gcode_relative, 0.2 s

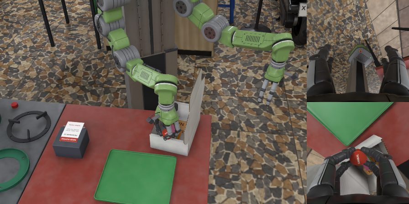R 444 -118 120, 1 -1 -100, -95 -32 -1, 11, tips 19 -13 146, 18 14 146, -18 18 146, -18 -18 146. L 405 386 145, 0 0 -100, 57 -82 0, 126, tips 18 74 147, 18 -74 147, -18 -74 147, -18 74 147. Base. Camera 1348 -449 1179, -70 22 -68, 33 94 -4

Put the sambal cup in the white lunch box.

T1 G91 G1 X-29.3 Y24.1 Z-0.4 A0.2 B-0.2 C8.4 S0.0
